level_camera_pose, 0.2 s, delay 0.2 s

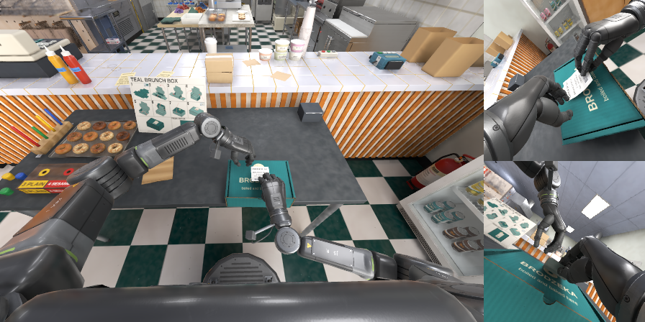R 76 523 325, -15 52 84, -9 -85 52, 0, tips 15 38 125, 21 51 126, 4 49 126, -13 47 122, -28 49 110. L 5 512 397, 3 100 1, -99 4 -12, 19, tips 15 -30 124, 21 -65 125, 4 -64 125, -12 -65 122, -27 -67 109. Base. Head -1 51. Camera 657, 0 78 62, 100 0 0
R519631331485552584491415552000t500500500i500500500m500500500r500500500l500500500 L501628349503600501401504488019t500500500i500500500m500500500r500500500l500500500 B500500500 E500500

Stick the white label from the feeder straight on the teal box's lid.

R520636330484552584490415552000t500508497i499496499m500496498 L520634345503600500400503492019i500501500m500500501 E501500
